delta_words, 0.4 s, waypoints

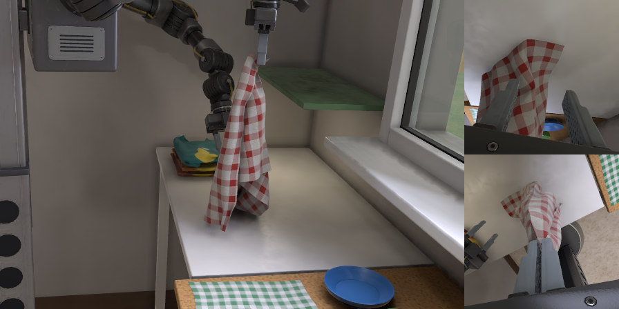R 85 194 1278, 0 100 0, -5 0 -100, 3. L 37 505 1483, 25 84 -49, 95 -12 28, 50. Base. Camera 1386, 3 32 95, 100 -8 0

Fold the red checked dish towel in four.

R right 0 tipaway 0 close 1 L right 0 B500500500
